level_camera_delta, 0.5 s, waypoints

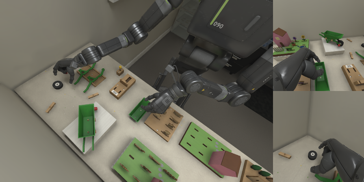R -315 600 384, -34 87 -35, -90 -20 38, 49, tips 15 3 125, 15 92 126, 6 43 74, -10 40 66, -22 39 59. L 113 541 234, -49 83 26, 47 0 88, 13, tips 15 -27 124, 16 -67 126, 6 -43 75, -10 -40 66, -21 -39 60. Base. Camera 1457, 12 87 48, 99 -13 0

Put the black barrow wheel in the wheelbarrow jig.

R450527492473468483508t500494500i500504500m500500500r500500500l500500500 L500500500t500500500i500500500m500500500r500500500 B500500500
